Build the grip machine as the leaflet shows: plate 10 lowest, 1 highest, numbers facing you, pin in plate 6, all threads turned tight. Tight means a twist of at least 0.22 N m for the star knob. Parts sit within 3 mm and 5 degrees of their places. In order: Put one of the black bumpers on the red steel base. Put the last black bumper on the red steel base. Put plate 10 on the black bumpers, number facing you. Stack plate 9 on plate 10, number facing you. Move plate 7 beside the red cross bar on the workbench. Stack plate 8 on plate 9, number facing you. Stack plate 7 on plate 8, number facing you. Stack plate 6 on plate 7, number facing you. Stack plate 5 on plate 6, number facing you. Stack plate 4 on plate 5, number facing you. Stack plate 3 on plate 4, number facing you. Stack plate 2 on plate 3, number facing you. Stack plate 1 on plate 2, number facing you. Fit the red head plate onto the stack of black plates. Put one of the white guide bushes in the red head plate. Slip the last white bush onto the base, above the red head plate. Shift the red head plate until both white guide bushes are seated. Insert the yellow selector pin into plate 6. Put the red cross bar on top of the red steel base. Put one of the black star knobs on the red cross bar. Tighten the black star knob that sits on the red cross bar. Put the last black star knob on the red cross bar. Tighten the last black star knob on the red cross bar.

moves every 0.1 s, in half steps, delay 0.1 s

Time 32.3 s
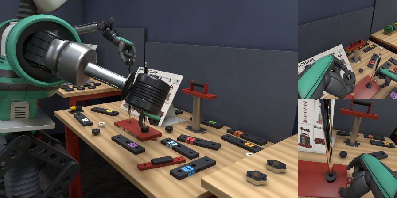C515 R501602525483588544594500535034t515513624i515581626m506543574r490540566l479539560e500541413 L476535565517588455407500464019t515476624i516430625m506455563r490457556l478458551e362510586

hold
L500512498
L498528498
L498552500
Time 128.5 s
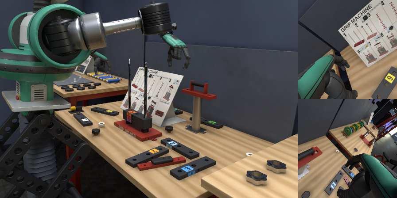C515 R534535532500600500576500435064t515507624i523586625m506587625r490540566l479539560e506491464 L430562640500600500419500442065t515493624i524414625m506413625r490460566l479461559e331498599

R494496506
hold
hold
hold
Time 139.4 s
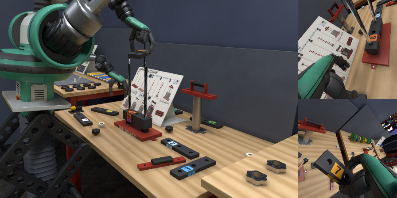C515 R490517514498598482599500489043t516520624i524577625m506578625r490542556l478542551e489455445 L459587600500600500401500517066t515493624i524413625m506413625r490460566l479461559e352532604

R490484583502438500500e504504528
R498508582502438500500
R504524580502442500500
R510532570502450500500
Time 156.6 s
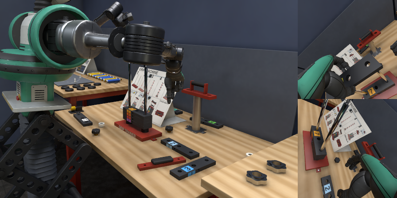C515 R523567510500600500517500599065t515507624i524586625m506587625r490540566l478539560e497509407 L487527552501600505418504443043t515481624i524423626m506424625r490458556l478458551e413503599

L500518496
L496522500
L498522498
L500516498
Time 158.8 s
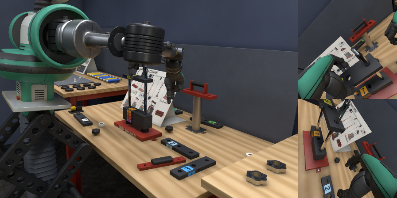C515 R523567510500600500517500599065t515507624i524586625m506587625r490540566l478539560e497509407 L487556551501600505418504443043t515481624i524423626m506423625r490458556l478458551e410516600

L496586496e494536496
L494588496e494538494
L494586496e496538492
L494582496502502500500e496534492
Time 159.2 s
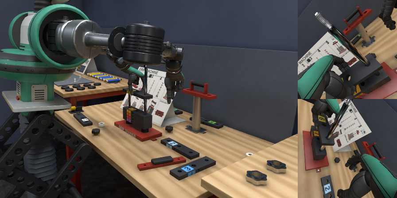C515 R523567510500600500517500599065t515507624i524586625m506587625r490540566l478539560e497509407 L487575551502600505418504443043t515481624i524423626m506423625r490458556l478458551e409524599

L494568496e498530492
L494552496500500500500e498522494
L494534498e498514496
L494524498t501474493i499515497m500514496r500499500e498508498
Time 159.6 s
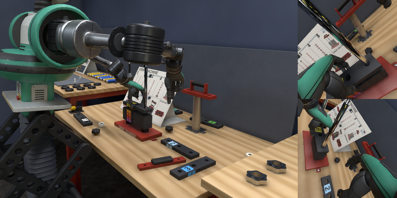C515 R523567510500600500517500599065t515507624i524586625m506587625r490540566l478539560e497509407 L487589551502600506418505443043t516480624i524423626m506423625r490458556l478458551e409529598

L494512496t500491498i500505499m500505499
Lt500501500i500499500m500499500r500501500
Li500499500r500501500
Lt500502500i499499500m500499500
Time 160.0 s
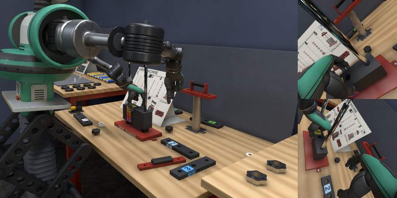C515 R523567510500600500517500599065t515507624i524586625m506587625r490540566l478539560e497509407 L487591551502600506418505443046t516482624i524420626m506421626r490458556l478458551e409530597

Lt500502500i499499500m500499500
Lt500507500i500496500m500496500r500500501l500501501
Lt500511500i500491499m500490499r500502503
Lm500491499r500501506l500501504
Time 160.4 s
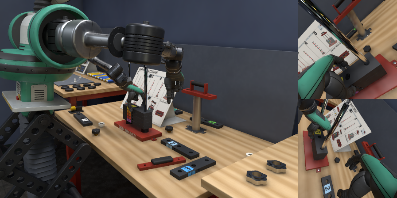C515 R523567510500600500517500599065t515507624i524586625m506587625r490540566l478539560e497509407 L486592551502600506418505443055t516486624i524416626m506417626r490458557l478459551e409530597

Lt500505500i500498500m500497500l501501503
Li500502500m500503500r500500503l501501506
Li500503500r500500502
Lt500499500r500500502l501501504
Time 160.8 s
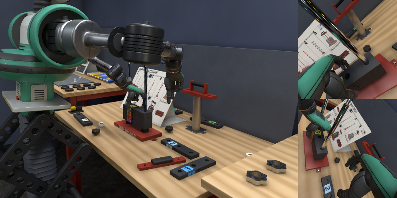C515 R523567510500600500517500599065t515507624i524586625m506587625r490540566l478539560e497509407 L486592551502600506418505443066t515493624i523413625m506413625r490460562l478460557e409530597

Lr500500502l500500502
Lr500500502l500500501
Lr500500502
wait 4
L500500502
hold
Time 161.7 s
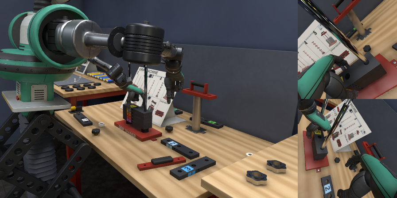C515 R523567510500600500517500599065t515507624i524586625m506587625r490540566l478539560e497509407 L486592551502600506418505443064t516493624i523414625m506414625r490460566l478461559e409530597

hold
L500500500
hold
R500496498 L500498498
R507488488506498494500 L502488496
R517474473511498487500 L503474490
R529454450519496481500 L495458478
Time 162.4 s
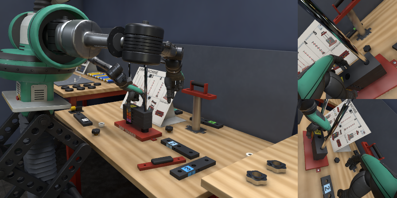C515 R524565509503600502516497599065t515507624i524586625m506587625r490540566l478539560e494508403 L487590551502600506418505443064t516493624i523414625m506414625r490460566l478461559e409529597

R540438434527496475500 L482448467
R544434425528494470500 L464450458
R542436430528494470500 L451452453e508486502
R533450446523496477500 L450442463500502500500
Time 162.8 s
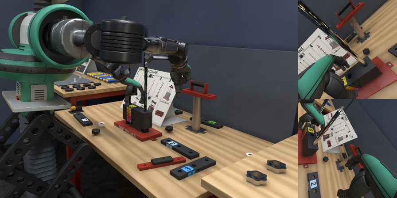C515 R533553496521596521510477597065t515507624i524586625m506587625r490540566l478539560e479506389 L482581543502600506418505444064t516493624i523414625m506414625r490460566l478461559e411527597

R524468465515498485500 L457426478500506500500
R513486483 L466404498498508502500
R504494496 L475386513498510502500e479446525
R500498500500500500500e500508500 L475376523498514502500e470438530
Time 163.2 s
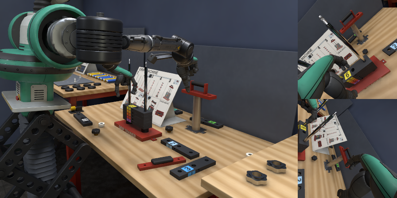C515 R537547490530591530506467594065t515507624i524586625m506587625r490540566l478539560e474506385 L473563540502600505415505447064t516493624i523414625m506414625r490460566l478461559e409520600

L473372527500516502500e462440530
L468374532498518502500e451446529
L464376538498520500500e439448527
L461388550498524502500
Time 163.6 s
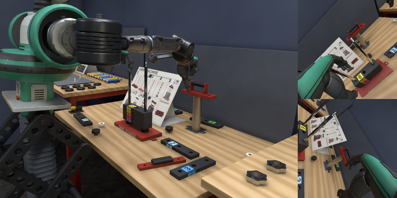C515 R538546490530591530506467594065t515507624i524586625m506587625r490540566l478539560e474507385 L467538546502600504410504458064t516493624i523414625m506414625r490460566l478461559e399508607

L459400564498528502500
L461430586496530502500
L468464604496534502500
L480508613498534502500
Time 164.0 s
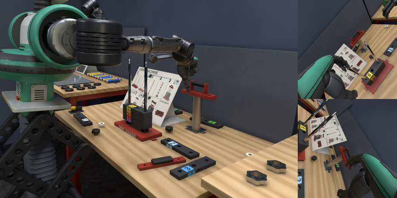C515 R538546490530591530506467594065t515507624i524586625m506587625r490540566l478539560e474507385 L459520560502600503403502477064t516493624i523414625m506414625r490460566l478461559e376506611

L492540615498532500500
L502566610498528500500
L508580602500526500500
L509586592500526502500
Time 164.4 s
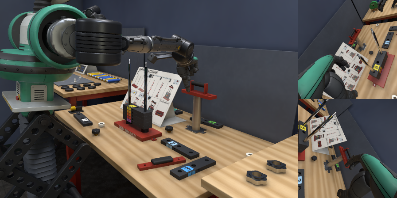C515 R537546490530591530506467594065t515507624i524586625m506587625r490540566l478539560e474507385 L458530583501600500400501499064t516493624i523414625m506414625r490460566l478461559e357511610

L504584582500524502500
L501566562500518500500
L498544540502512500500
L499520518502506500500
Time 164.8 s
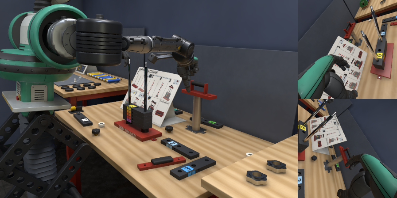C515 R537547490530591530507467594065t515507624i524586625m506587625r490540566l478539560e474507385 L459545599500600500401500515064t516493624i523414625m506414625r490460566l478461559e353514609

hold
R500500500 L500500498
hold
L500500500
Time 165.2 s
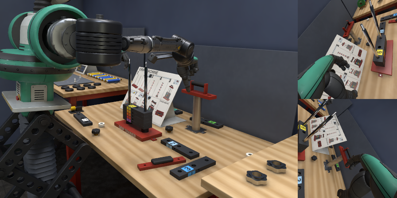C515 R537547490530591530506467594065t515507624i524586625m506587625r490540566l478539560e474507385 L459547600500600500401500516064t516493624i523414625m506414625r490460566l478461559e353514609

hold
B499498502
B497491510
B493481521
B490471531
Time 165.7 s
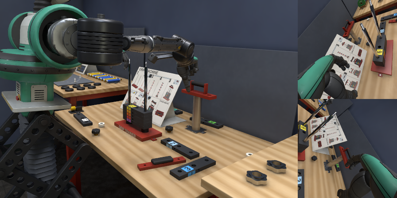C515 R538546491529591530505467594065t515507624i524586625m506587625r490540566l478539560e478507384 L457547600500600500401500514064t516493624i523414625m506414625r490460566l478461559e351514603

B488464538
B486459543
B485457546
B486458545
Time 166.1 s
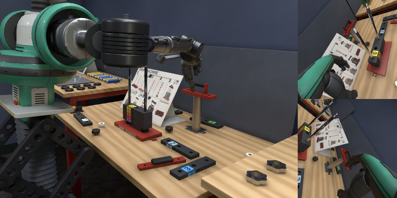C515 R542547490526591534494467594065t515507624i524586625m506587625r490540566l478539560e496507378 L450547589500600500400500503064t516493624i523414625m506414625r490460566l478461559e343514580

B488462541
B489468534
B492476526
B495486515
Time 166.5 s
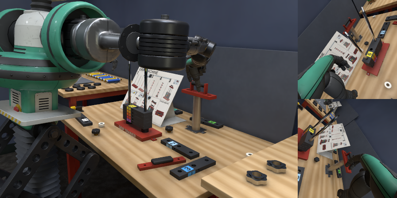C515 R546547491522591536484467593065t515507624i524586625m506587625r490540566l478539560e511507375 L444547579500600500400500492064t516493624i523414625m506414625r490460566l478461559e338514561

hold
hold
hold
hold
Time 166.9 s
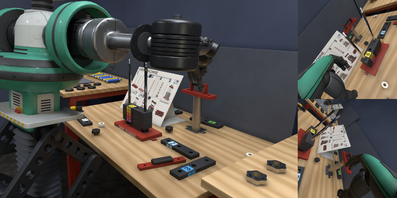C515 R546546492521591536482467593065t515507624i524586625m506587625r490540566l478539560e512507375 L442547578500600500400500490064t516493624i523414625m506414625r490460566l478461559e338514559

hold
hold
R500506500 L500506500e504510502
R498518502e500508502 L498518502e502526502
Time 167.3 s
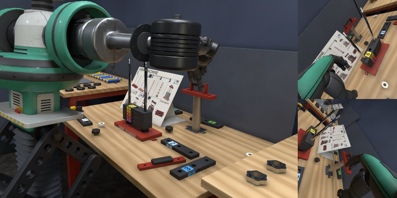C515 R546547492521591537482467593065t515507624i524586625m506587625r490540566l478539560e512507375 L442547578500600500400500490064t516493624i523414625m506414625r490460566l478461559e338515559

R498530502e502516502 L500532502e502540504
R500540502e502526504 L500540502e502550504
R502548502e502532504 L502548500e502556504
R502552500500500502500e502532504 L500554500498500502500e502554504
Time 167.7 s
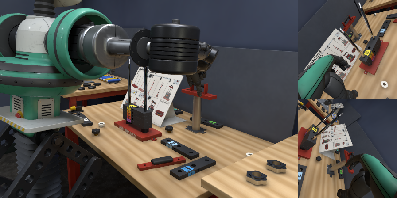C515 R546554492521591536482467593065t515507624i524586625m506587625r490540566l478539560e513512375 L442554578500600500400500490064t516493624i523414625m506414625r490460566l478461559e338525560

R500544500e500530502 L500546500e502546506
R500542500e500532502 L500542500e500544506
R500544500e500536502 L500544500e498548506
R500544500e498538502 L500544500e500550506
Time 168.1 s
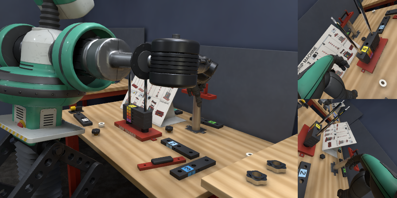C515 R547564492521591536482467593065t515507624i524586625m506587625r490540566l478539560e513519376 L442565578499600499400499490064t516493624i523414625m506414625r490460566l478461559e338535561

R500544500e498538502 L500544500e500548506
R500540500498500500500e498536504 L500540500e500546506
R500540500e498538504 L500540500e500546506
R498544500e498538504 L500542500e500546506
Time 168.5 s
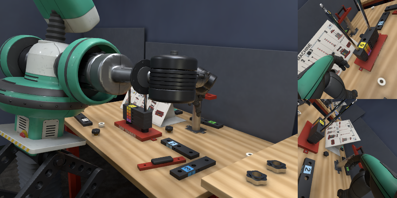C515 R547574492521591535483468593065t515507624i524586625m506587625r490540566l478539560e512527376 L442574578499600500400499490064t516493624i523414625m506414625r490460566l478461559e338545562

R500540500e496536502 L500540500e498542506
R500538500e496538502 L500540500e498542506
R500540500e496538502 L500540500e498542506
R500540500e494538502 L500540500e498540506
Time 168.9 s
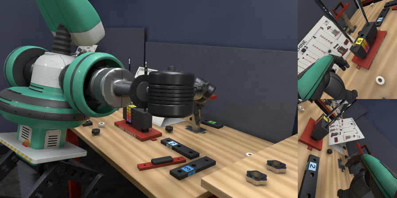C515 R546583492521591535483468593065t515507624i524586625m506587625r490540566l478539560e511535377 L442583578499600499400499490064t516493624i523414625m506414625r490460566l478461559e338554563

R500542500e494540502 L500542500e498540506
R500540500e492542502 L500540500e498538506
R500540500e490544503 L500540500e496538504
R498538498502498500500e488548503 L498536500e496538504
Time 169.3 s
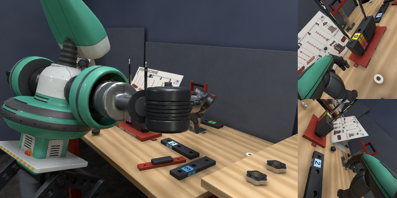C515 R547591492521591535483468593065t515507624i524586625m506587625r490540566l478539560e510543378 L443592578499600500400499490064t516493624i523414625m506414625r490460566l478461559e338562564

R498528498e486550501 L498528498500500498500e498536504
R498514498e488540499 L500514498e498524502
R498504500500500498500e494522498 L500504498e498510502
R500496500 L498496498502500500500
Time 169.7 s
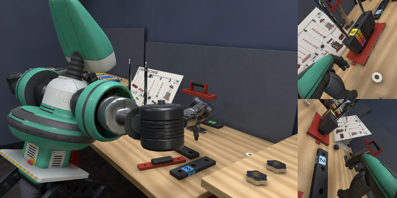C515 R546596492521591536482467593065t515507624i524586625m506587625r490540566l478539560e507551378 L443597578500600500400500490064t516493624i523414625m506414625r490460566l478461559e337567565

R500500498500500500500
hold
hold
hold
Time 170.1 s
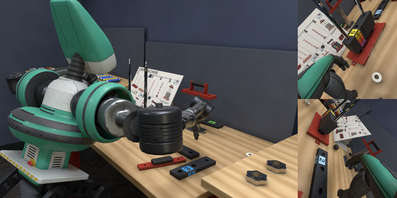C515 R546596492521591536482467593065t515507624i524586625m506587625r490540566l478539560e507551377 L442596578500600501400500490064t516493624i523414625m506414625r490460566l478461559e337566565

Rt510506501i500507500m500502501
Rt539527496i501522495m500517501r500498510l500500502
Rt554551481i502544483m499539496r497519544l498504524
Rt541568463i502542478m498555481r493568550l489534544
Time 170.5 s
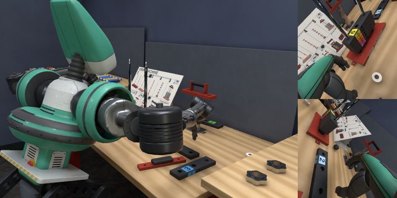C515 R546596492521591536482467593063t543523624i525603622m506599627r490538574l478539562e507551377 L442596578500600500400500490064t516493624i523414625m506414625r490460566l478461559e337566565

Rt501571454m498545477r493600518l485572529
Rt485547468i500510492l484573502
Rt488521485i500507493m500507494l490543485
Rt495504498i498497503m500497502r500511491
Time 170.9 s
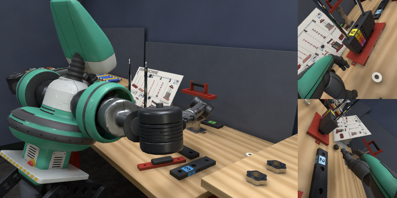C515 R546596492521591536482467593030t561600576i526639602m504652604r483636606l462612595e507551377 L442596578500600500400500490064t516493624i523414625m506414625r490460566l478461559e337566565

Rt497490507i492471521m499469518r500488508l499501499
Rt491475512i490437528m499418512r503438516l503470514
Rt481462509i494421517m502403472r506406487l512432502
Rt469456498i499440503m503433452r507424454l515428472
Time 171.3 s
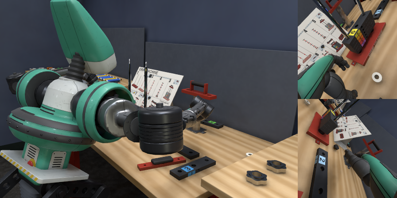C515 R546596492521591536482467593000t552585586i516594627m503587623r485595620l465598602e507551377 L442596578500600500400500490064t516493624i523414625m506414625r490460566l478461559e337566565

Rt475467494m503477461r503467452l508457457
Rt484483496l505490471
Rt494494498i501494498r500500492l503499492
Rt497497498i500497499m500500499l501500496
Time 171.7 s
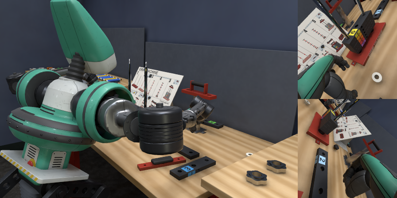C515 R546596492521591536482467593000t523547582i517550625m507543575r490540568l477539562e507551377 L442596578500600500400500490064t516493624i523414625m506414625r490460566l478461559e337566565

R502486500i500498500l501500497
R508468498
R518438499i500501500
R526410503i500501500
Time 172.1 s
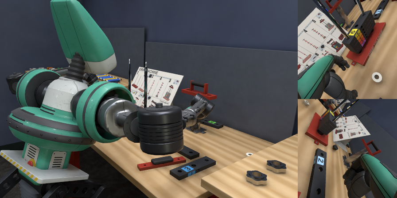C515 R547592491521591536482467593000t521544580i517546624m506543575r490540566l478539560e507551378 L442596578500600500400500490064t516493624i523414625m506414625r490460566l478461559e337566565

R531394514
R536392528500502500500
R544396544i500502501
R551402555
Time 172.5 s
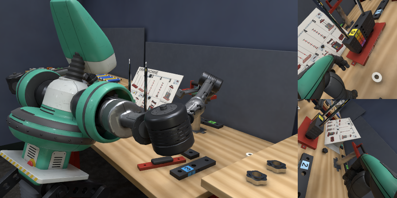C515 R554570495522591536482468593000t521544580i518546624m506543575r490540566l478539560e518553385 L442596578500600501400500490064t516493624i523414625m506414625r490460566l478461559e337566565

R558416565502500502500
R562428575
R571446582
R575462588500502500500e562528641
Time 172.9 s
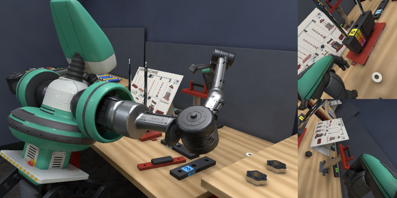C515 R567553509520591537482467592000t521544580i518548625m506543575r490540566l478539560e539564410 L442596578500600501400500490064t516493624i523414625m506414625r490460566l478461559e337566565

R577484590
R575502590
R571530590
R567550586
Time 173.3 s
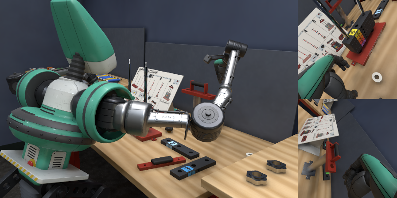C515 R583550528519591536482467593000t521544580i518548625m506543575r490540566l478539560e545565435 L442596578500600501400500490064t516493624i523414625m506414625r490460566l478461559e337566565

R558570579
R548584571
R534598564
R523608559500500498500
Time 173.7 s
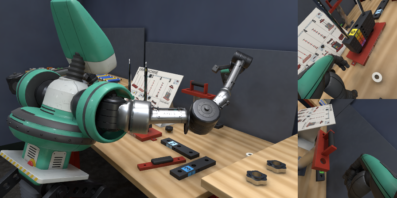C515 R594565544520591536482467593000t521544580i518548625m506543575r490540566l478539560e544569449 L442596578500600501400500490064t516493624i523414625m506414625r490460566l478461559e337566565

R513612551e491536525
R505616546e491538515
R496612538
R492608532
